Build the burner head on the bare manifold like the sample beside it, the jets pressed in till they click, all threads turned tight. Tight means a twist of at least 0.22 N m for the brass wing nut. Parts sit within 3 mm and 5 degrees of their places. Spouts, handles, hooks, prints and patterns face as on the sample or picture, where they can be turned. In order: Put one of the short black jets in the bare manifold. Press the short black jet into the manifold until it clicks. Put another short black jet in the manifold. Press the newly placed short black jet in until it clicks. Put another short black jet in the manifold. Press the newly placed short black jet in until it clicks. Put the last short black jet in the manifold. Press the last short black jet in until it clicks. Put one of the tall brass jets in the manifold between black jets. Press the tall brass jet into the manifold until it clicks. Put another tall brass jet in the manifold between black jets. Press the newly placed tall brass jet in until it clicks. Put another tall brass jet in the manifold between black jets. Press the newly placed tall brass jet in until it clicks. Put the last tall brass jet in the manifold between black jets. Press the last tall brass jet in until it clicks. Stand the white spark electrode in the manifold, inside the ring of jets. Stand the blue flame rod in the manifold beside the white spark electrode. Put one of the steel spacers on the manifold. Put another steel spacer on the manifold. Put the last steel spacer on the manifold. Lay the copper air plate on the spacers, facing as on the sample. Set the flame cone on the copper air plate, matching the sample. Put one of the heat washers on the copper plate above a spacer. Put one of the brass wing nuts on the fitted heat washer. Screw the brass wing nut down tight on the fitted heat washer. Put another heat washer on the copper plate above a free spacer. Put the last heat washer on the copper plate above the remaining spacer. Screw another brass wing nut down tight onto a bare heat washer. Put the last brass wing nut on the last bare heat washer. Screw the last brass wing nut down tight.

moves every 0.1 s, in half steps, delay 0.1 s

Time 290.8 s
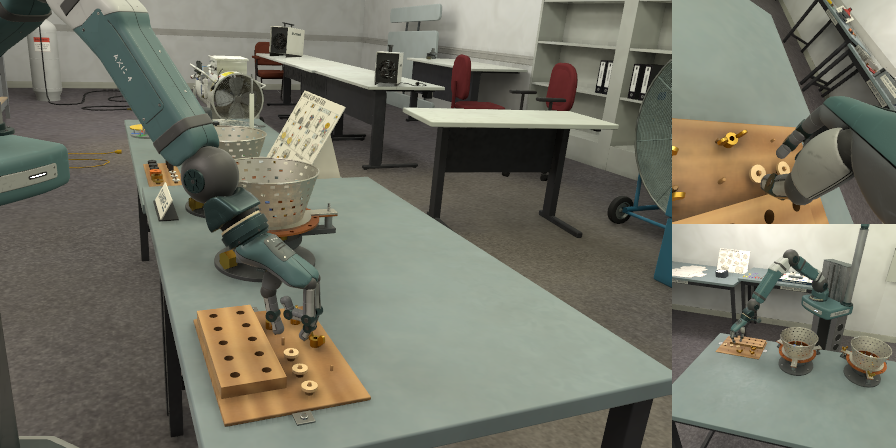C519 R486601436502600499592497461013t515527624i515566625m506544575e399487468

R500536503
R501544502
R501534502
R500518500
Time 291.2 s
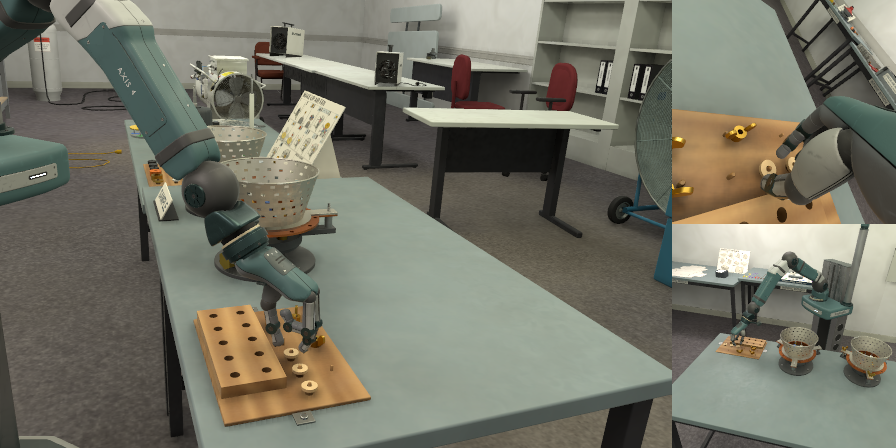C519 R486608436502600499592498461013t515527624i515566625m506544575e402492467

R500506500
hold
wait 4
R502500499
hold
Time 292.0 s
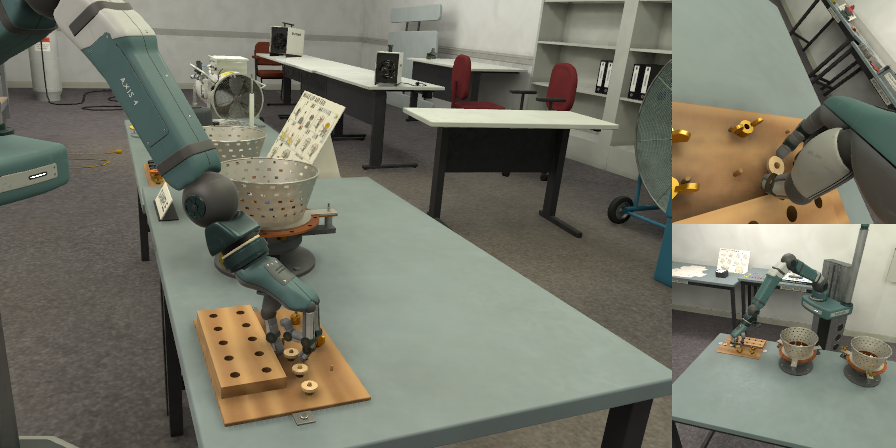C519 R486610436502600499592497461013t515528624i515566625m506544575e403492467

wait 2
Rt500506500i500496500
hold
Ri500495500
Rt500502500i500499500
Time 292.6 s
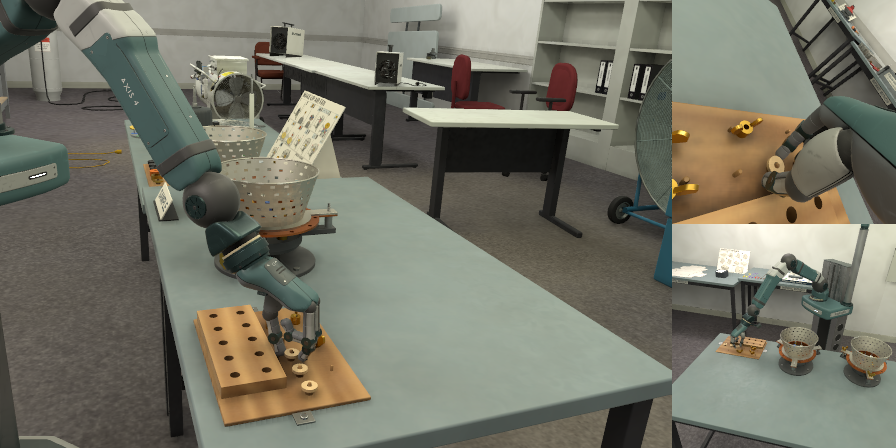C519 R486610436502600499592497461008t515531625i515564626m506544574e403492467

Rt501506498i501495498m500500499
Rt501510497i501490497m500500497
Rt501512496i502489496
Rm500500497
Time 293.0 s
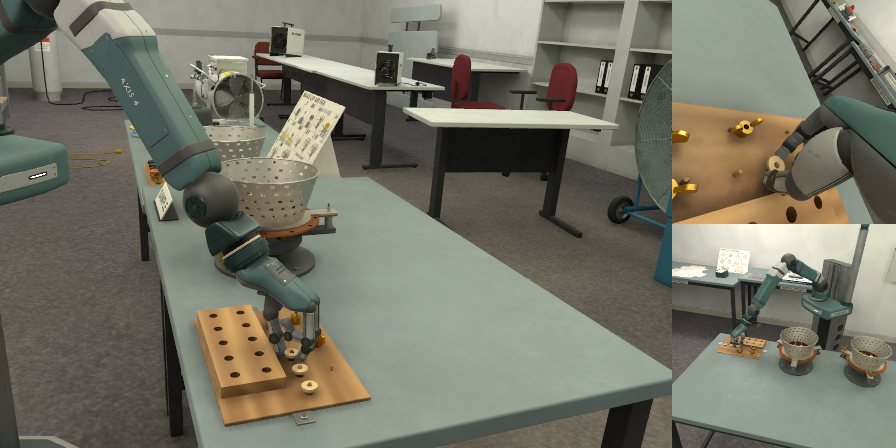C519 R486610436502600499592497461006t515532624i515562625m506544573e403492467

Rt501512497i502489497m500500497
Rm500500497
Ri501490497m500500497
hold
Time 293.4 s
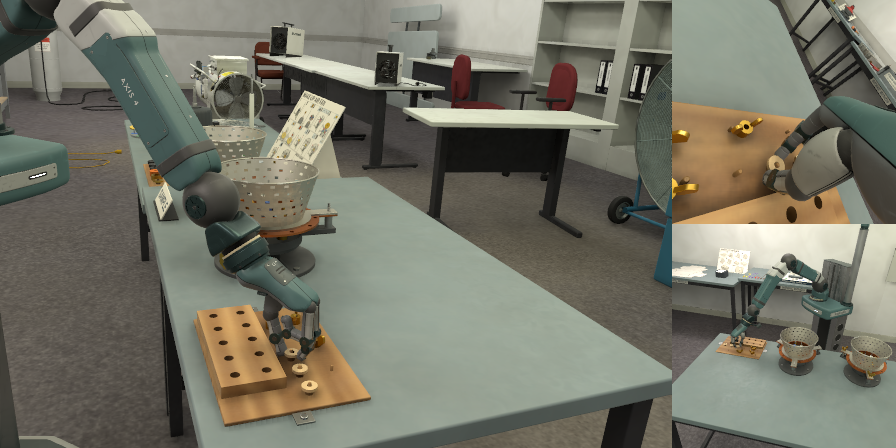C519 R486610436502600499592497461006t515532624i516562625m506544569e403492467

R501488502m500500497
R502464506
R512446523501496502500t501512496m500500497
R525440551502490503500
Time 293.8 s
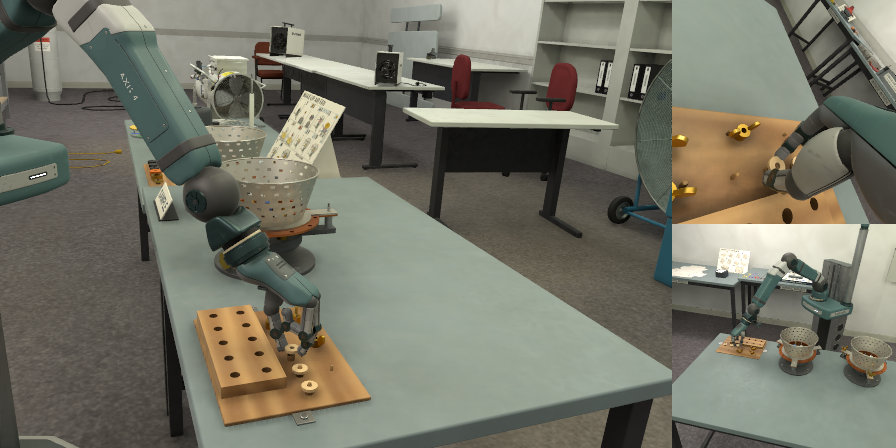C519 R487605437502600499592497462006t515532624i515562625m507544566e401488469

R539444576503486508500m500501498
R544456590504486509500
R548466596506486508500
R549474600504484509500
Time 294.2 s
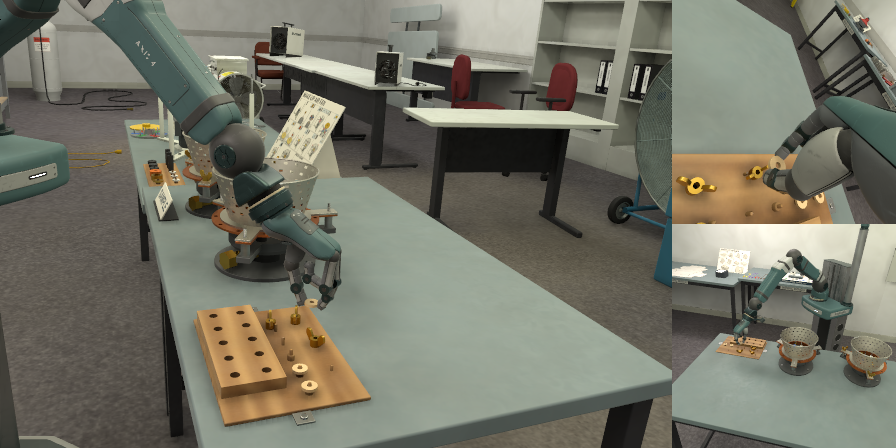C519 R494594453497600502596503471006t515533624i515562625m507545564e402486477

R547478604504484509500
R541480606503484508500
R533480610503484508500
R527478611503484510500
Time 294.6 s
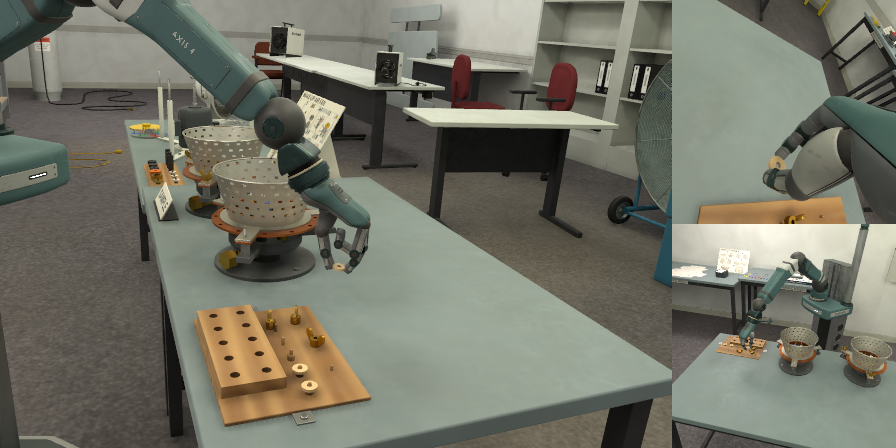C519 R503589475490599504598510483006t515533624i515562625m507545564e405488486

R519478613503484510500
R510480614502484509500
R501480613502484509500
R493478612502486509500
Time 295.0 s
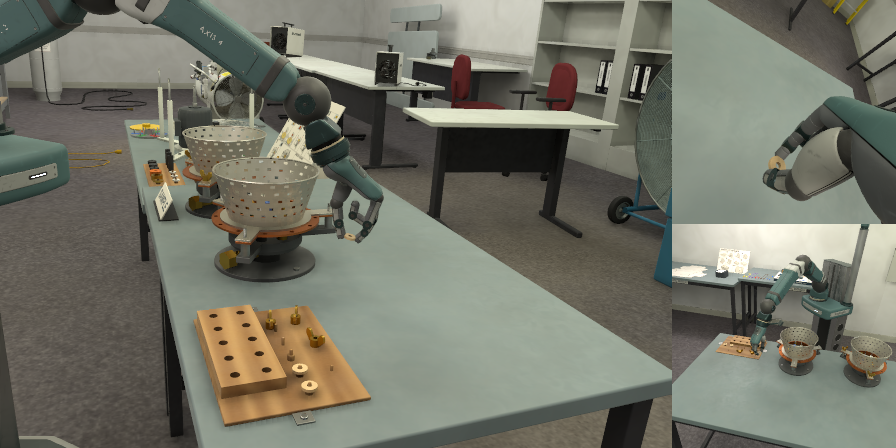C519 R507585499483598503598517495006t515533624i515562625m507545564e407490496

R489480613502486509500
R483480612500484510500
R480486611500484510500
R476492609500486510500
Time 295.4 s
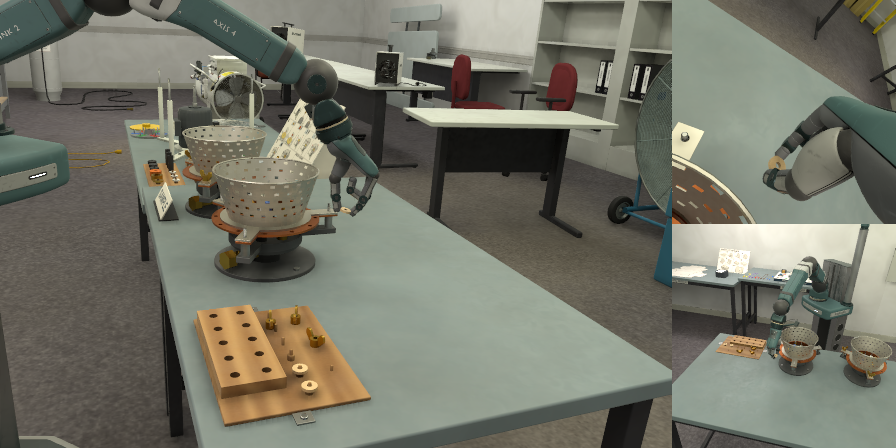C519 R503581522475597501597524507006t515533624i515562625m507545564e407491506

R476502592500488507500
R477514564499492506500
R483518535501494504500
R492510513
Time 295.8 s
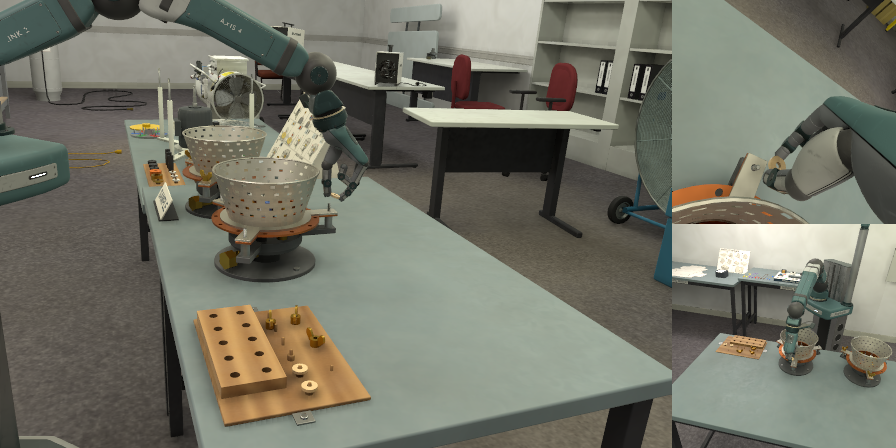C519 R498582539470595499594530514006t515533624i515562625m507545564e407492513

R498502504
hold
hold
hold
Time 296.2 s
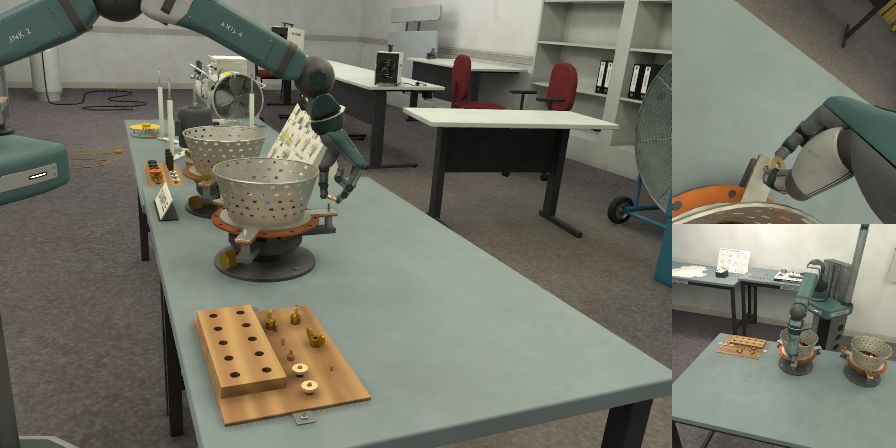C519 R498583540470595499594530515006t515533624i515562625m507545564e406493513

R500500500500500500500
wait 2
R497500500498496501500
R496502501494488502500
R496504501494486502500
R498506501
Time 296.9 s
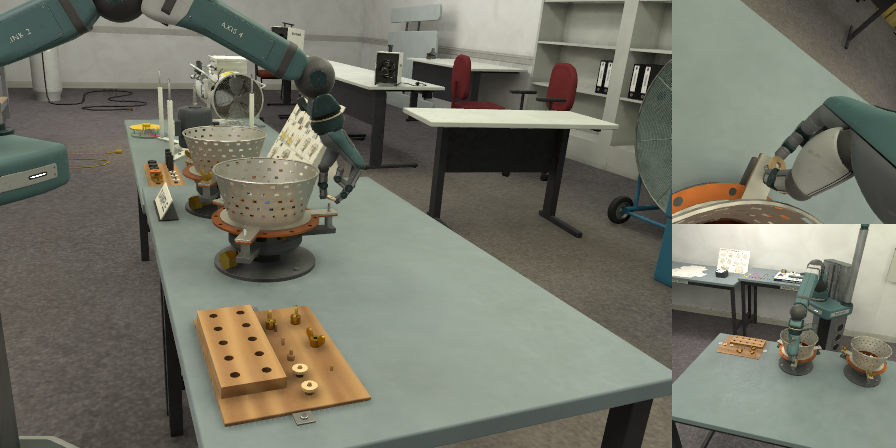C519 R497583540469595495593531519006t515533624i515562625m507545564e407493513

R500508500
R500510500500500500500
R500508500
R497504500
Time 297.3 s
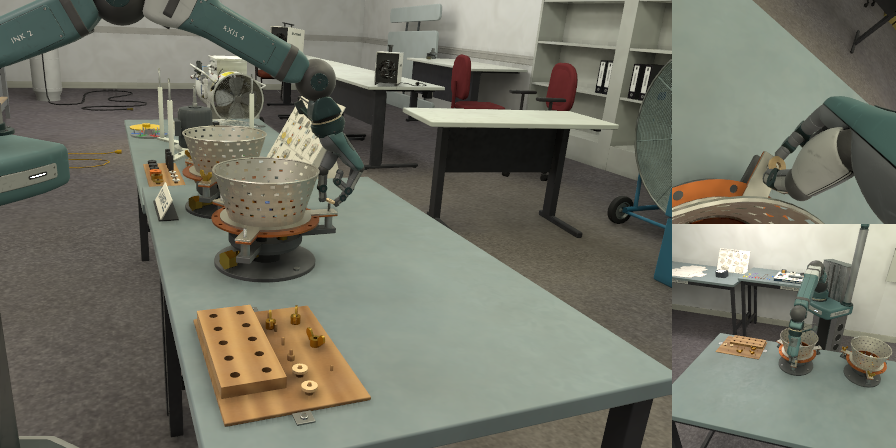C519 R497585540469595494593532521006t515533624i515562625m507545564e407494513

R496504498
R499504498
R500506500
hold
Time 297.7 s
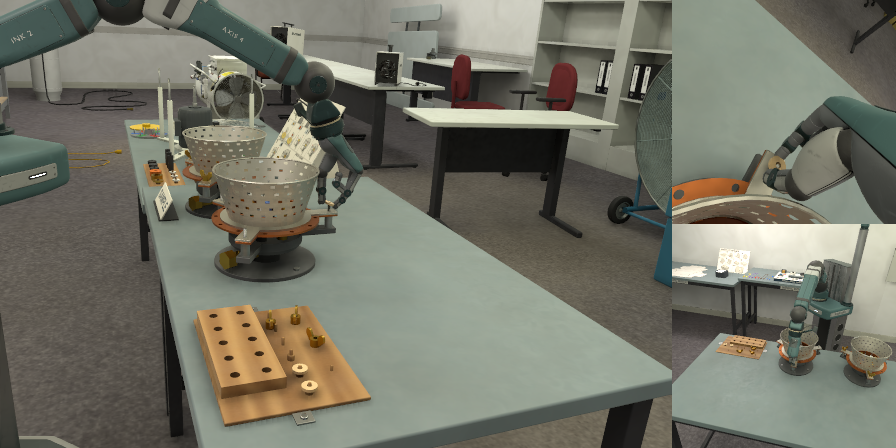C519 R497586540469595494593531521006t515533624i515563625m507545564e407494513

hold
hold
Rt500505499i501494499
Rt499500500i500499500
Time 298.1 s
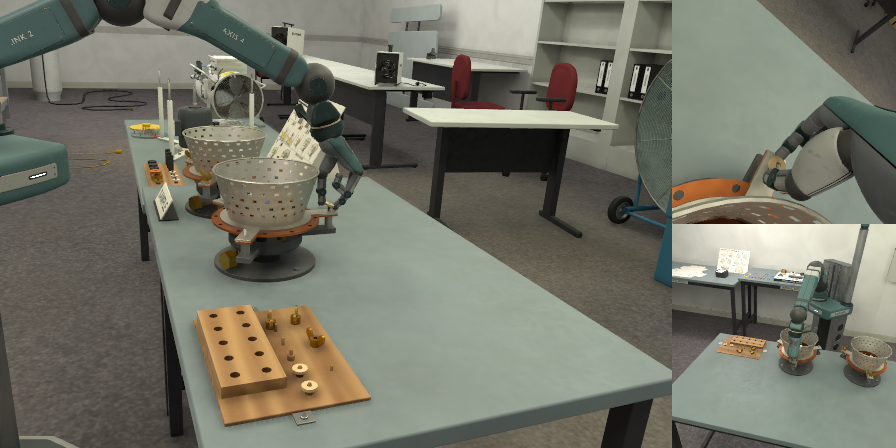C519 R497586540469595494593531521006t515533624i515562625m507545564e407494513

Rt500498500i500502500
Rt500498500i500503500
hold
hold
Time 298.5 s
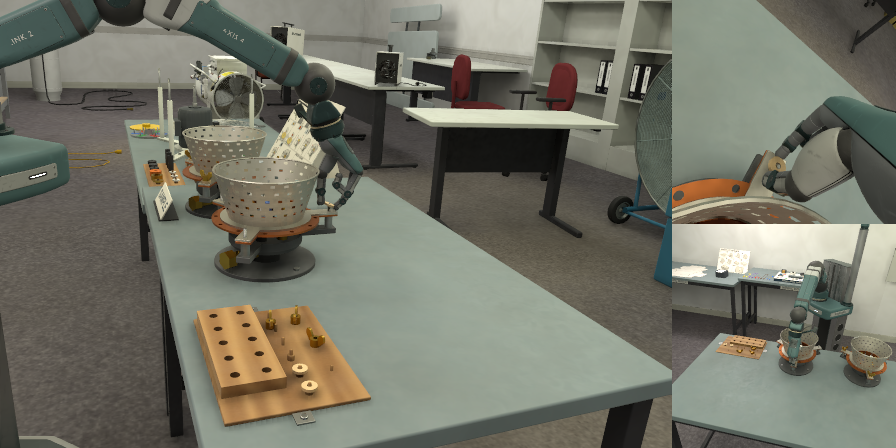C519 R497586540469595494593531521010t515531624i515565625m507545563e407494513

Rt500498500i500499500m500500502
Rt500497500i500499500m500499506
Ri500501500m500499504
Ri500501500
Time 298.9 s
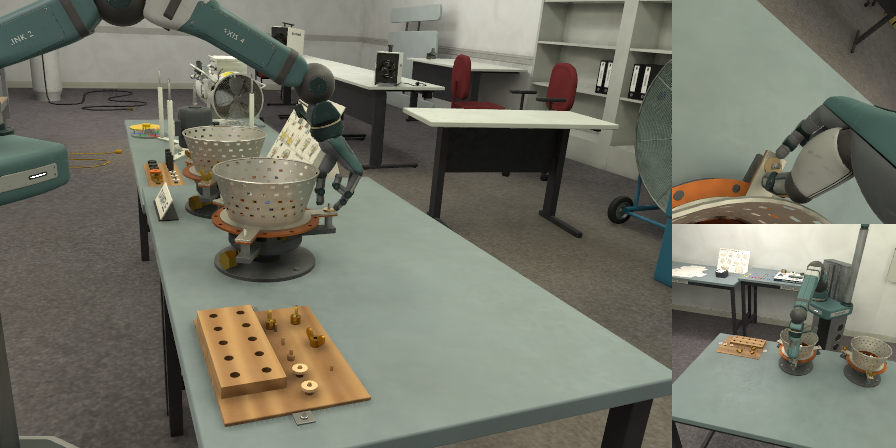C519 R497586540469595494593531521011t515528624i515566625m507544567e407494513

Rm500500502
R502496499
R504486499m500500502
R509472498m500500502
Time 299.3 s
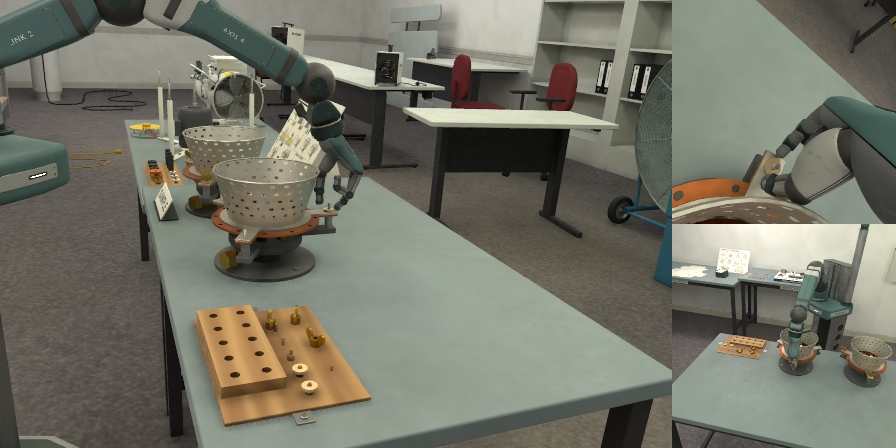C519 R497585540469595494593532521013t515528624i515567625m507544570e407494513

R515470479500504497500m500500502
R519478449501508494500m499500502
R524490421501512494500m499500502
R523504403502516493500m500500502
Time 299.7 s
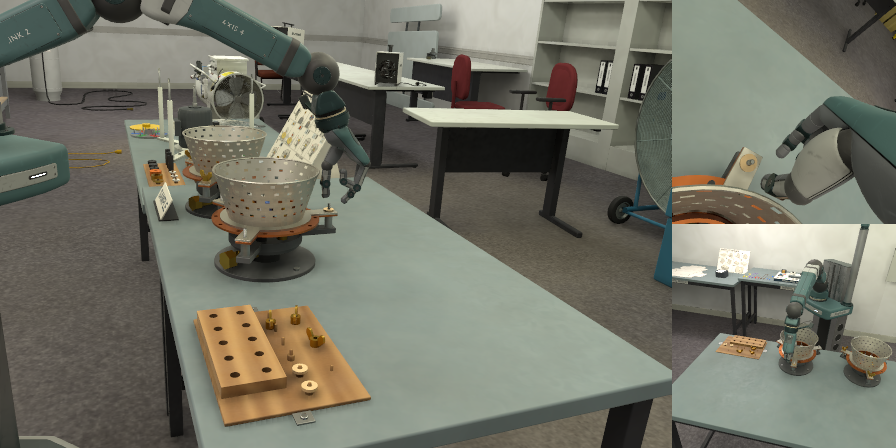C519 R501580530472596496594529516013t515528624i515567625m506543572e407493509

R521514397501518492500m500500502
R518518393500518490500
R514520391500516490500
R507520391500516490500
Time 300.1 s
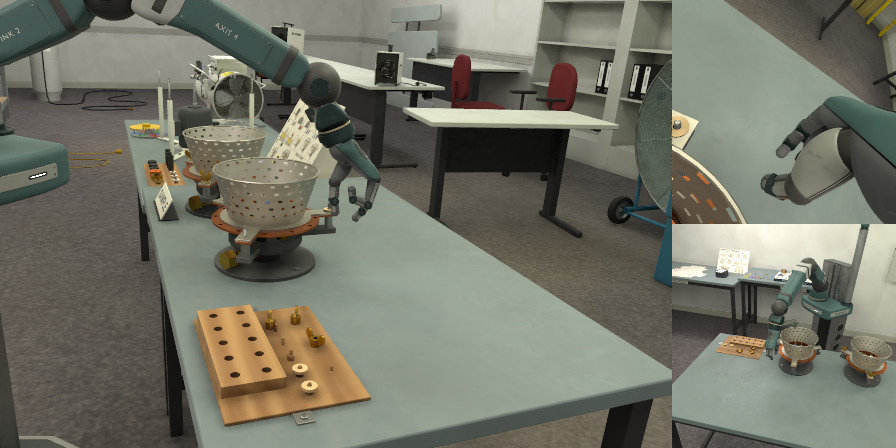C519 R506584508478597500597522504013t515528624i515567625m506543574e408492499

R499522391500518490500
R494522390500518490500
R491522390498516491500
R487520391498516491500
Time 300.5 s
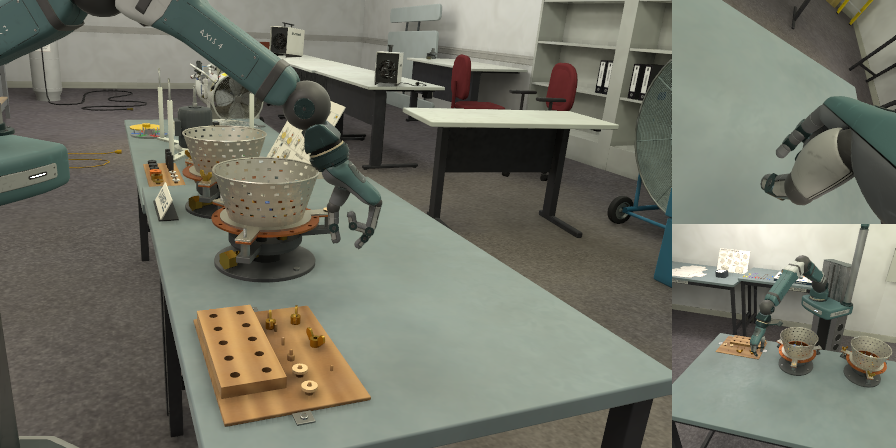C519 R505589486485599502598515491013t515528624i515567625m506543574e407490490

R483520393498518491500
R479520394498518491500
R475522395497516490500
R472522394496516491500
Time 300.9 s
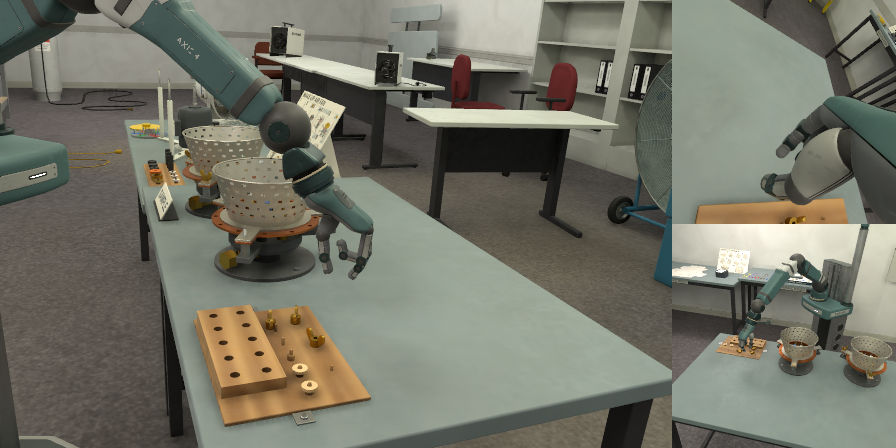C519 R501593463492600502597508478013t515528624i515567625m506543574e405489480

R469522394497518492500
R467522395497518492500
R464522397496516491500
R464520400496516491500
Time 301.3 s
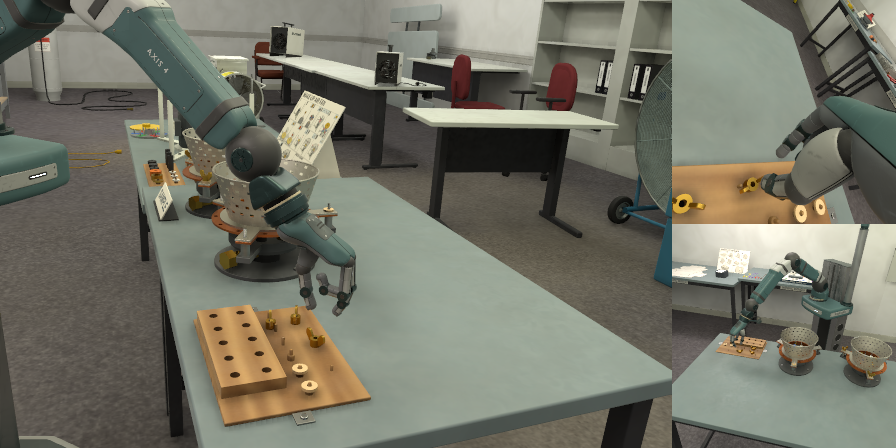C519 R495598441498600501594502466013t515528624i515567625m506543574e403490471

R465518412497516492500
R472514431496512495500
R484508457498506497500
R493504480
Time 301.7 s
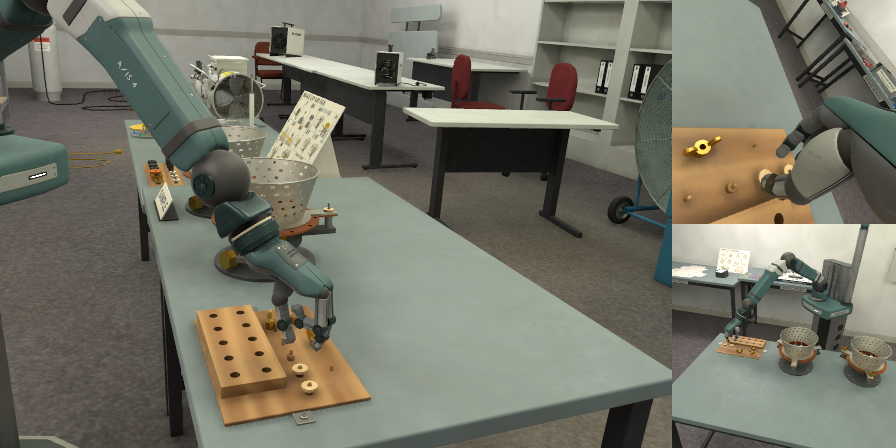C519 R490601427503600499590497458013t515528624i515567625m506543574e401491465

hold
hold
hold
R499518498
R499536498
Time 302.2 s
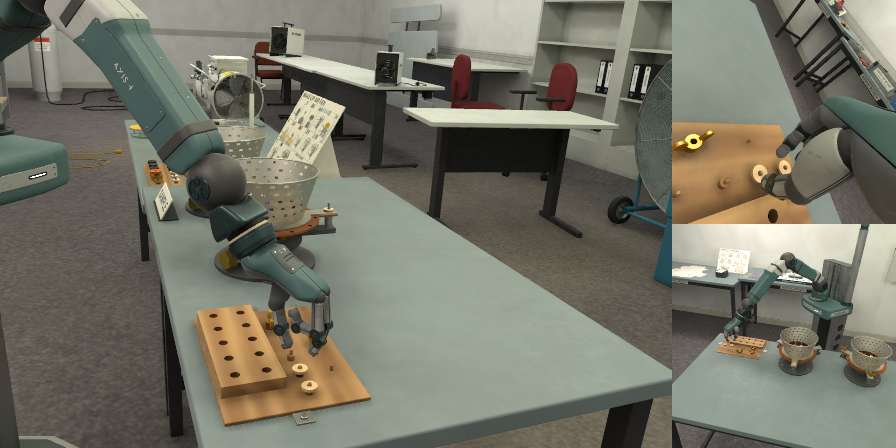C519 R489602426503600498590497457013t515528624i515567625m506543574e401492464

R502542499
R502532499
R500518500500500500500
R500506500
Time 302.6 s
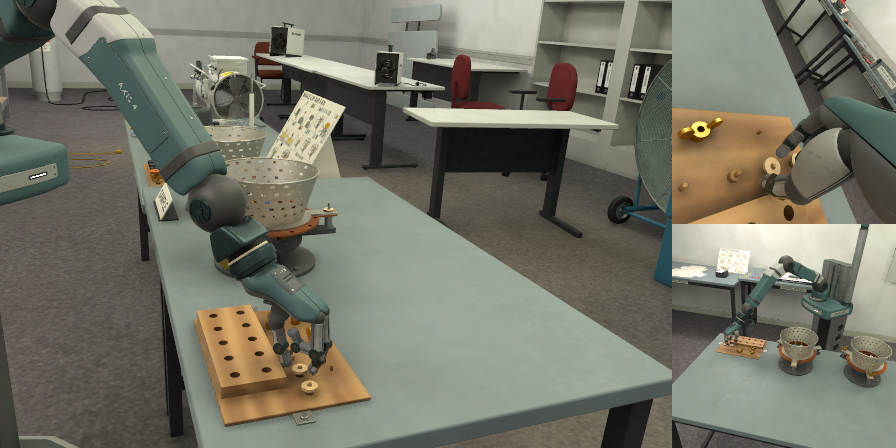C519 R489609426503600499590497457013t515528624i515567625m506543574e403496463

hold
hold
Rt500505500i500495500
hold
Ri500495500
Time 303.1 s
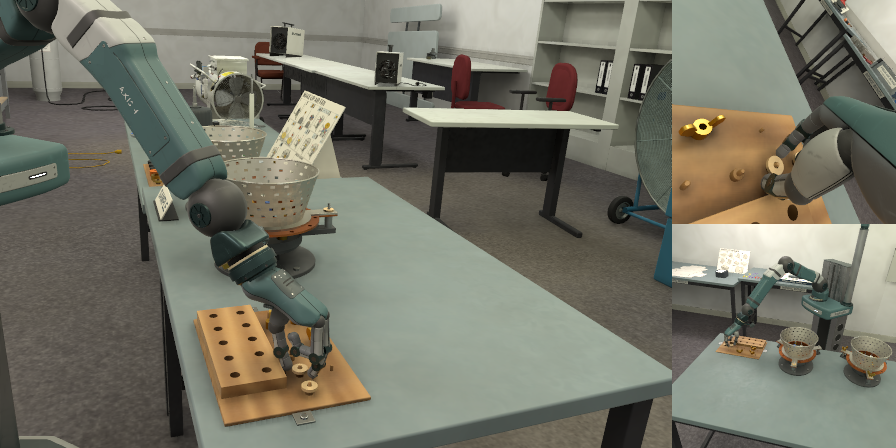C519 R490610426503600499590497457009t515530624i515565626m506543574e403497463

Rt500501499i500498499
Rt501505498i501493498m500500499
Rt501510497i501490497m500500497
Rt501512497i501489497
